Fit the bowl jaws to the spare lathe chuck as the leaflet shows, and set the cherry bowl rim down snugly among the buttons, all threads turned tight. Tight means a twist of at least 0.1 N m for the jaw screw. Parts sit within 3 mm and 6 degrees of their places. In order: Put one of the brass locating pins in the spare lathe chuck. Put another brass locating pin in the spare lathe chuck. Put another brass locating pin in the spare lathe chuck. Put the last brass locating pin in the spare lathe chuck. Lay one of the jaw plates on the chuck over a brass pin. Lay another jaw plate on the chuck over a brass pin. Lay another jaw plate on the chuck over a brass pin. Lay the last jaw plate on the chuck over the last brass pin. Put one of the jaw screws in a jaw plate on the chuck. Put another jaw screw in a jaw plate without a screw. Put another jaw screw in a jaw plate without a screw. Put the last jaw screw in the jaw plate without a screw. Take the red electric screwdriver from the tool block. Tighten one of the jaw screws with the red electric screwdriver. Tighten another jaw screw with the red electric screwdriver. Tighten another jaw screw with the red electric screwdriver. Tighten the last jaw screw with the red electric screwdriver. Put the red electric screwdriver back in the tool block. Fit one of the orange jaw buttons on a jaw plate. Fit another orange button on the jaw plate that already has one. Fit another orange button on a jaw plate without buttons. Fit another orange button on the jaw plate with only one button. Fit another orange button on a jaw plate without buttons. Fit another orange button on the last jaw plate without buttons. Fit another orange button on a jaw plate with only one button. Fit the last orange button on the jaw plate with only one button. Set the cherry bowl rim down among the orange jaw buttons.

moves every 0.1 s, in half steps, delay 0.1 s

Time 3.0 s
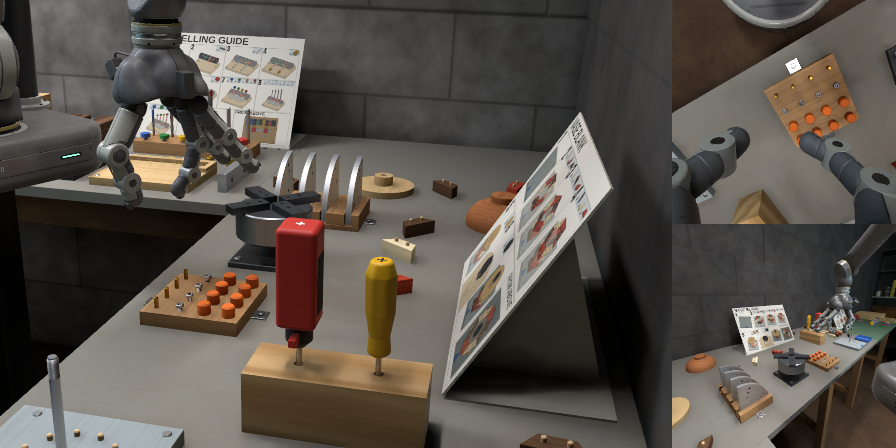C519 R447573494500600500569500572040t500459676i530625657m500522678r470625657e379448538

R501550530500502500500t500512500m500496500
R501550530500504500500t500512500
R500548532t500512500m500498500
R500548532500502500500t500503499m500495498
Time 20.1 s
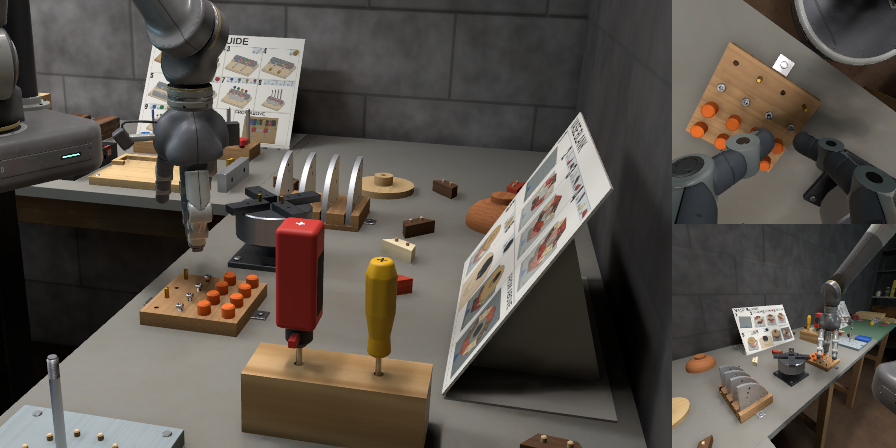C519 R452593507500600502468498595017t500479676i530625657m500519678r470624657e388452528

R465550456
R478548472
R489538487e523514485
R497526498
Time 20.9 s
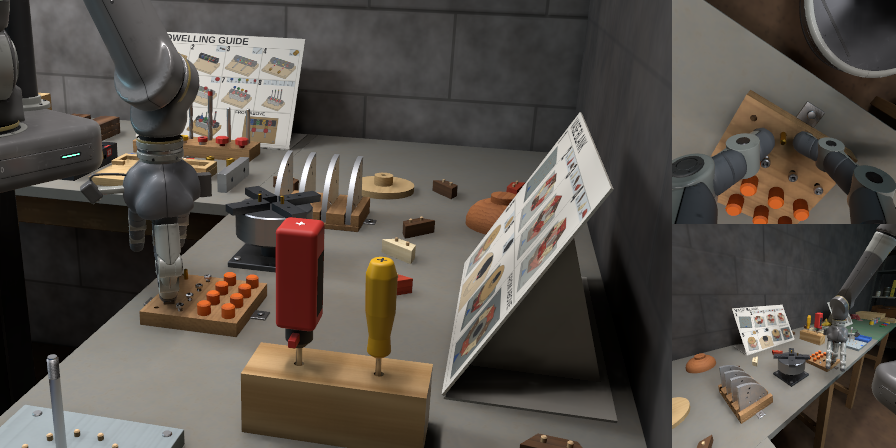C519 R445607498500600500469500595017t500479676i530625657m500519678r470624657e393457519

Rt500504500m500496500
Rt500505500
Rt500505500m500495500
Rt500505500m500495500
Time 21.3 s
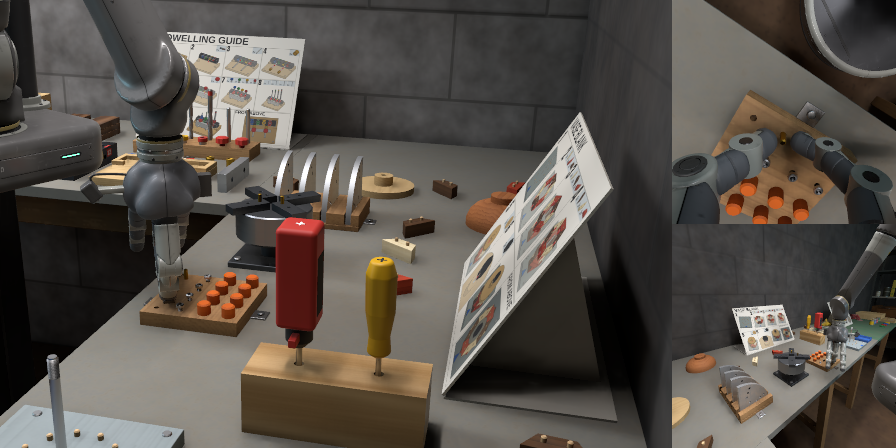C519 R445607498500600500469500595009t500483676i530625657m500515678r470624657e393457519

Rt500505500m500495500
Rt500505500m500495500
Rt500501500m500499500
Rt500504498i500498502m500493497r500498502
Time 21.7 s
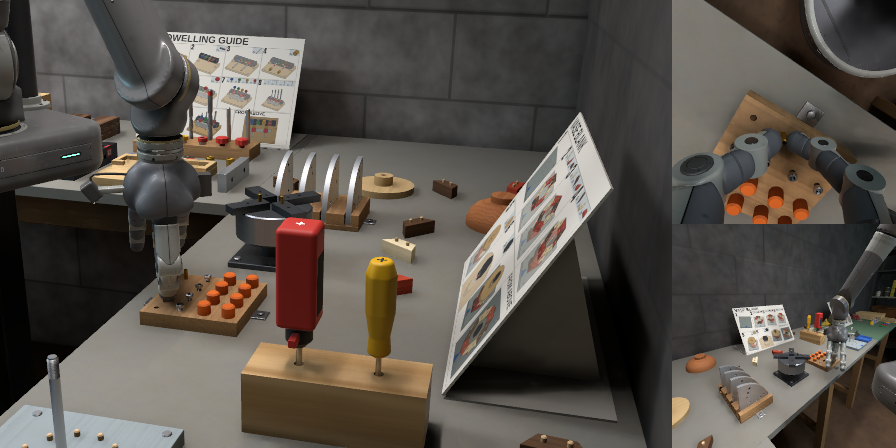C519 R445607498500600500469500595003t500486676i530625657m500512679r470624657e393457519

Rt500507496i500493506m500488494r500495504
Rt500509496i500493506m500485493r500492506
R498498499i500492506r500492506
R500484500i500492506r500492506
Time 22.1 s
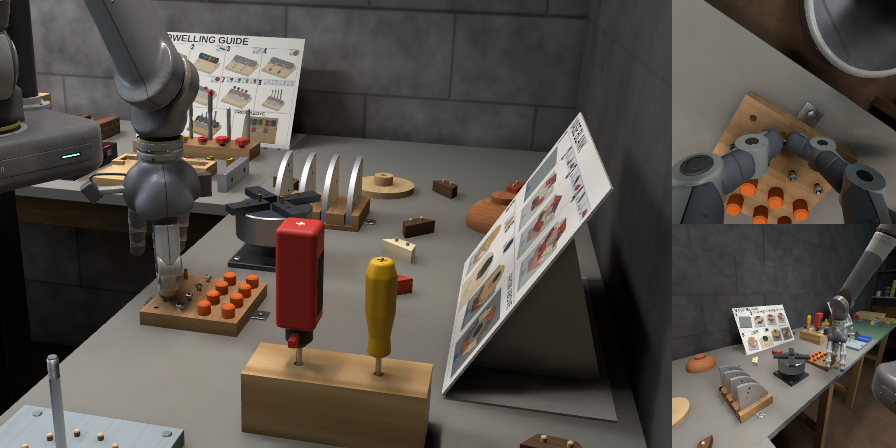C519 R445607498500600500469500595001t500487675i530617663m500511678r470617662e393457519

R502468501i500492506r500492505
R506454509i500492505r500492505
R513446519i500492505r500492505
R530446541i500492505
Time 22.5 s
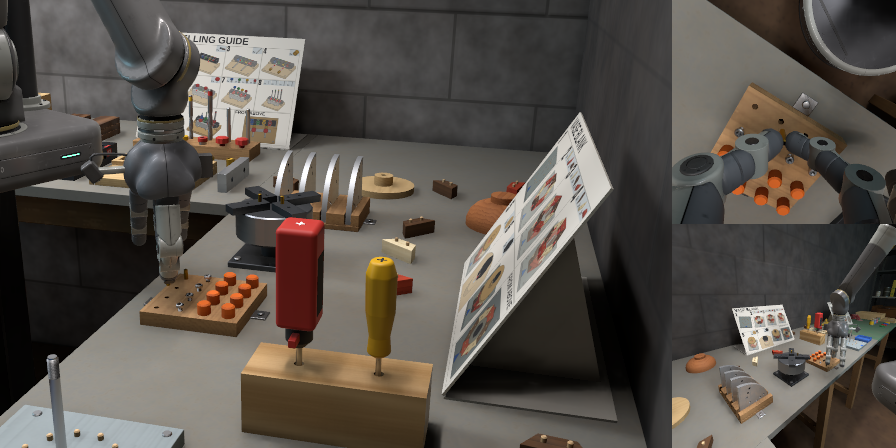C519 R446599500500600500469500595001t500487675i530608669m500511678r470609668e389454523

R543448563502500501500i500492505r500494504
R554448576i500493504r500494503
R558450581503500502500i500496502r500494503
R557452582i500498501r500494503
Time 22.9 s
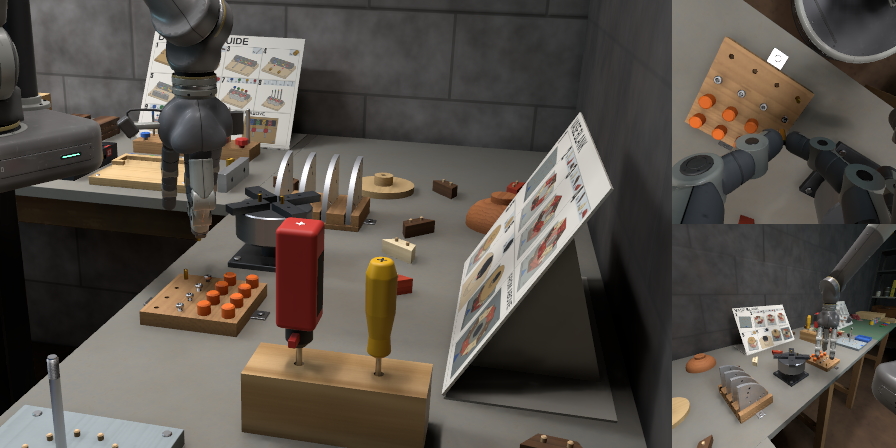C519 R456587514500600500469499595001t500487675i530600674m500511678r470601672e386451532

R558456584504500501500i500498501
R559468586r500496502
R560482587
R564492590503498500500
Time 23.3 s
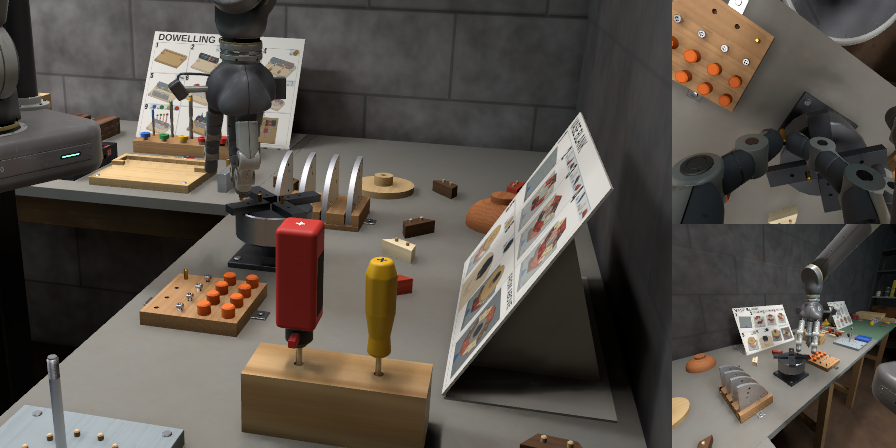C519 R471578536499600502469497595001t500487675i530598675m500511678r470596675e392451536

R562500589504498501500
R551508573
R539514555503500500500
R521518532
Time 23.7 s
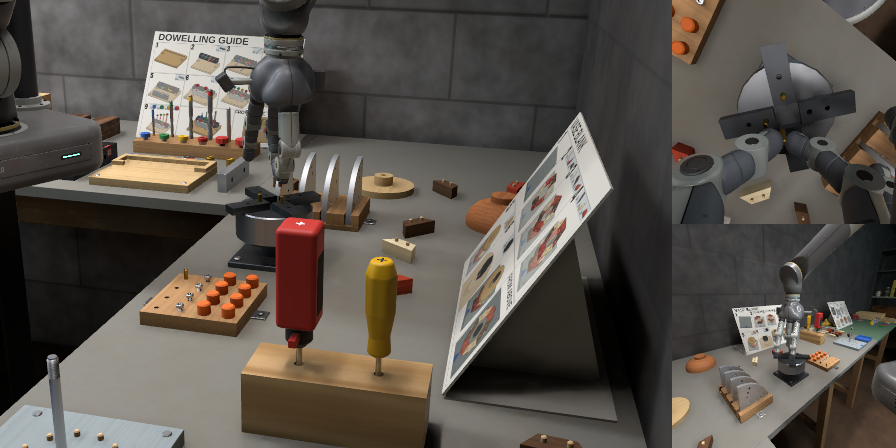C519 R482580553498600504469495595001t500487675i530598676m500511678r470595675e403456537

R507518510
R500512500
R500506500
R500502500
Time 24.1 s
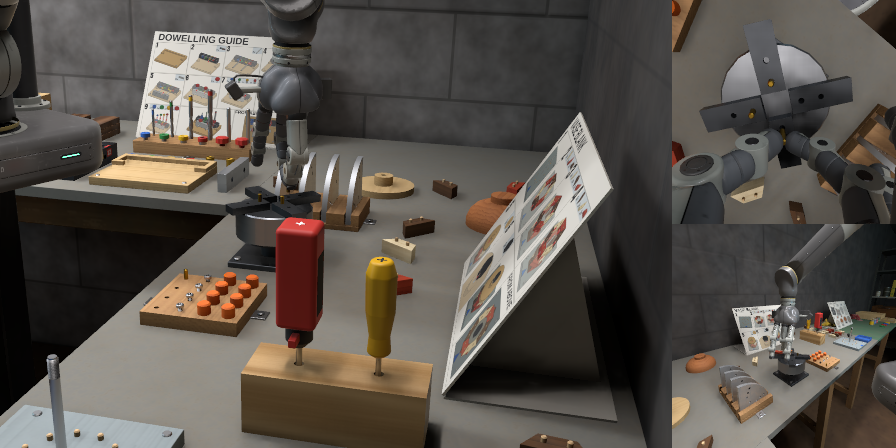C519 R484583554498600505469495595001t500487675i530598676m500511678r470595675e405457536

hold
hold
R500504500
R500508500
R500512500
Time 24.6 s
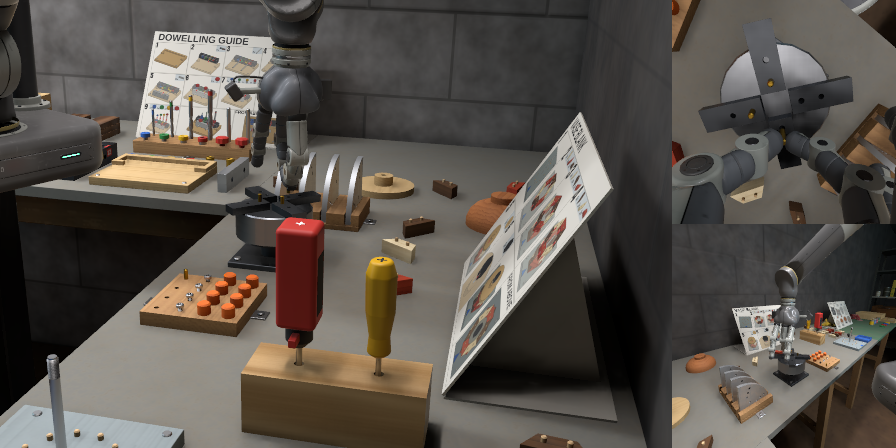C519 R484583554498600505469495595001t500487675i530598676m500511678r470595675e405457536

R500512500
R500512500
R500512500
hold
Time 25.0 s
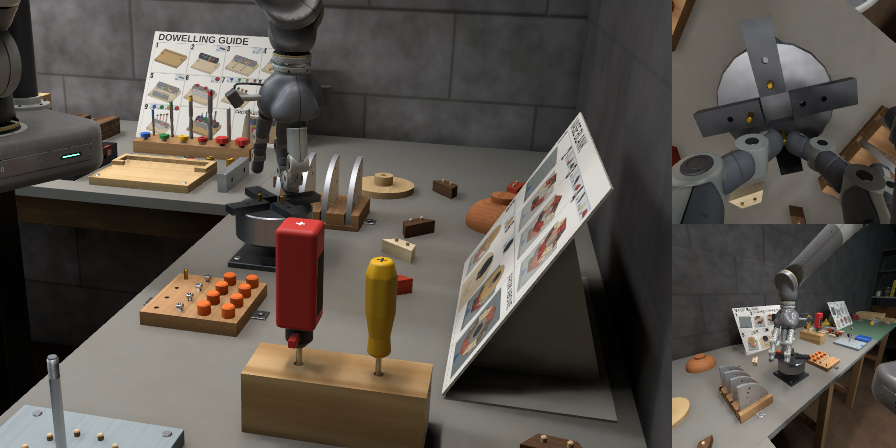C519 R484586554498600505469495595001t500487675i530598676m500511678r470595675e407459536

hold
hold
Rt500504498m500493497
Rt500499500m500499500
Rt500498500m500501500
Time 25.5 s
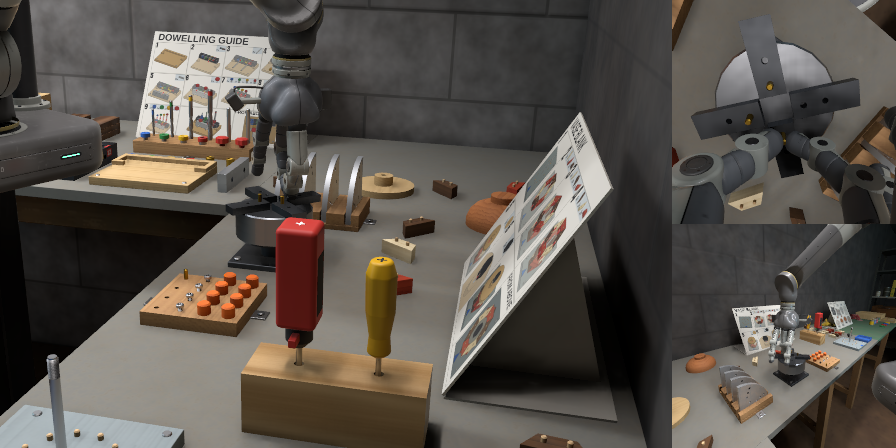C519 R484587554498600505469495595002t500486675i530598676m500512678r470595675e407459536

Rt500497500m500503500
Rt500496500m500504500
Rt500494500i500508496m500505500r500508496
Rt500496500i500516491r500518490
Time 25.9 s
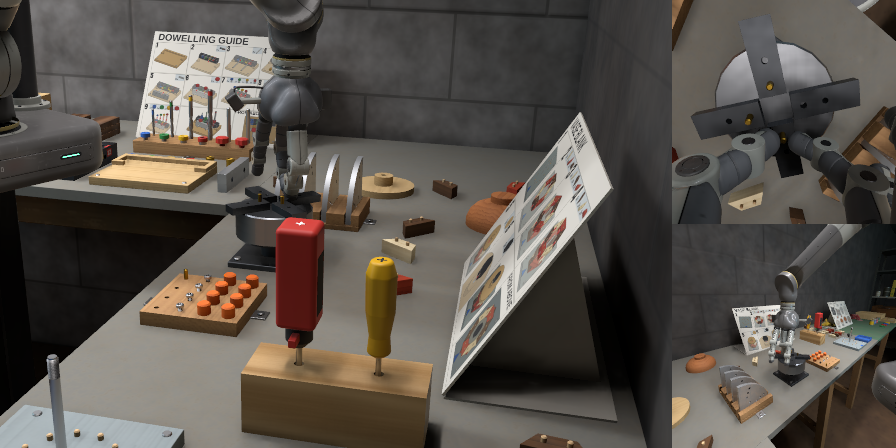C519 R484587554498600505469495595010t500482675i530599675m500516678r470597675e407459536

Ri500516490r500518490
Rt500499500i500511492r500518488
Ri500505496m500501500r500513491
R498492499i500507495r500509493
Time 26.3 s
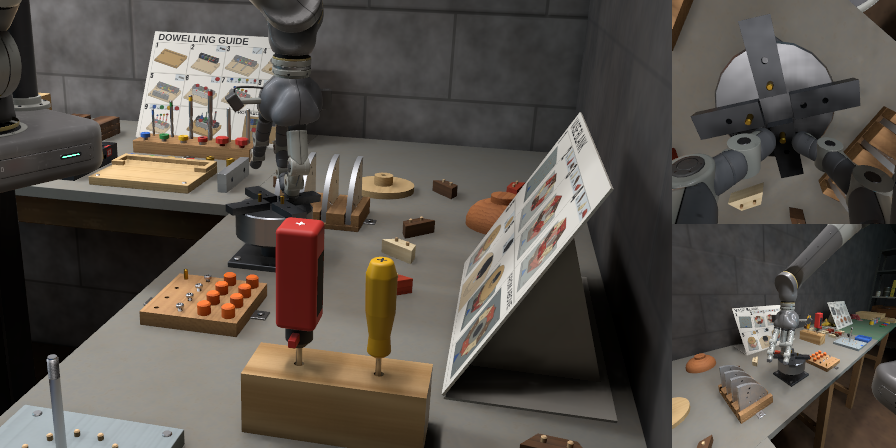C519 R484587554498600505469495595015t500480675i530612667m500518678r470617663e407459536

R497478498r500505496
R489470487i500511491
R474470471i500507494r500503497
R456480451498500499500i500505495r500502498
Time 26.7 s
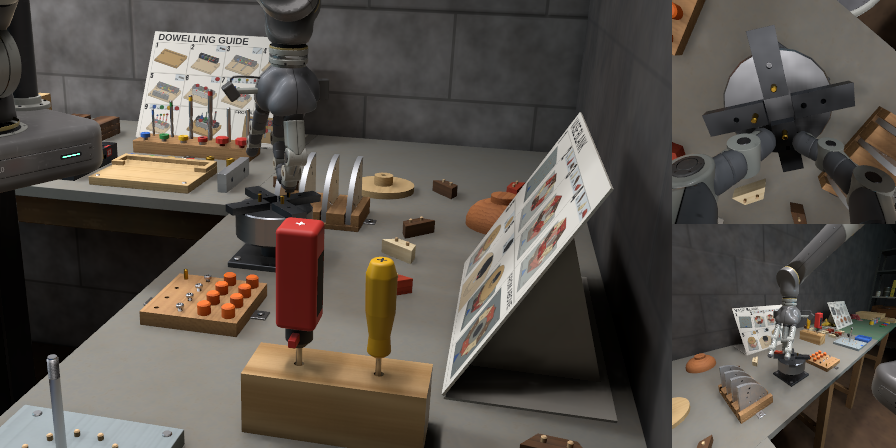C519 R481581551499600505469495595016t500480675i530622659m500518678r470623658e402455536

R441492435r500502498
R434506428497500500500r500503497
R435522426
R437538430497500500500
